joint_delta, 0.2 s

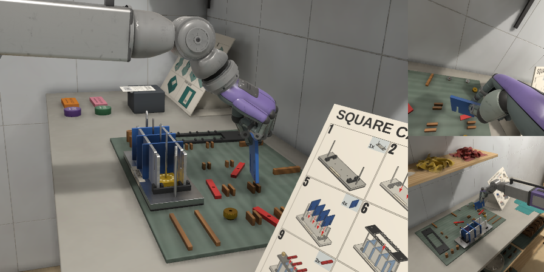R joints 8 86 158 -3 -46 32, 816 -82 962, 16 25 -95, 84 -54 0, 0, tips 16 43 122, 19 58 122, 6 34 73, -8 29 64, -17 31 56. Torso joints 690. Base. Camera 373 -748 1229, 43 84 -32, 90 -44 4

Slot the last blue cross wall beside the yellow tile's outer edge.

R465513480395465665500t505523488i501479492m501499498r500500498l500500501 B500500500
